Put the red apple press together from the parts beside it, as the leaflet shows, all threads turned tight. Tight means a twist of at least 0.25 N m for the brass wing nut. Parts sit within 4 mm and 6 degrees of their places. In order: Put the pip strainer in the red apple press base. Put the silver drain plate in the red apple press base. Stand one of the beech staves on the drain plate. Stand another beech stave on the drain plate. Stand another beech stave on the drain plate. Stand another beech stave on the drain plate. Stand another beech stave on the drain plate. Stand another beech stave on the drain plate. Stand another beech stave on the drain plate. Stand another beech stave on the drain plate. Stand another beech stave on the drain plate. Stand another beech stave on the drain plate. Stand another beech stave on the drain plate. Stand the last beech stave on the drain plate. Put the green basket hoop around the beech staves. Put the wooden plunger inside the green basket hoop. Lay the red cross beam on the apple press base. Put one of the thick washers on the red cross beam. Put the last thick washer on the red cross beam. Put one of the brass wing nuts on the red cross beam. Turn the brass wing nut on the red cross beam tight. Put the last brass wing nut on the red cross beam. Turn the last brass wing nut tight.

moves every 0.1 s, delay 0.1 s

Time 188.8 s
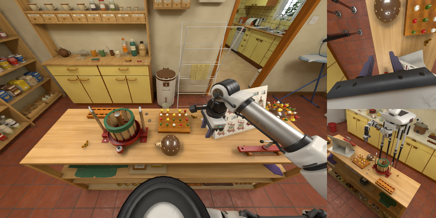C544 R559611326500600500489500599044e590567243 E500544

R563506503500494500500e498497483
R564506503500494500500e497490487
R564505503501494499500
R563506503501494499500
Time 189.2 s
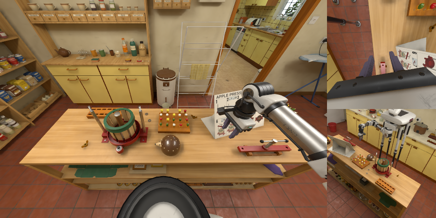C544 R586613327499600500480500598044e590566237 E500544

R563506504500494499500
R564506504500494499500
R563506504500494499500
R563506504500495499500
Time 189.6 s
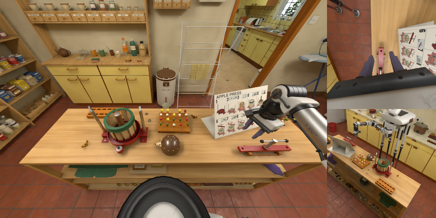C544 R614616327499600500471500596044e590569241 E500544

R562507504500495499500
R560508504500494499500
R557509504501494499500
R552512505501495499500
